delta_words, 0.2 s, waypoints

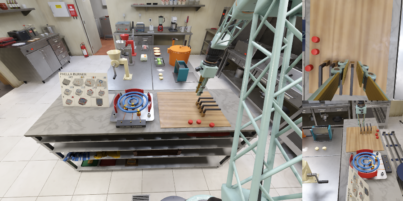R 392 567 742, -3 100 0, 6 0 100, 28. Camera 726, 0 67 75, 100 0 0

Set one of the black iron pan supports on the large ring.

R right 38 down 13 away 2 ccw 5 tipright 1
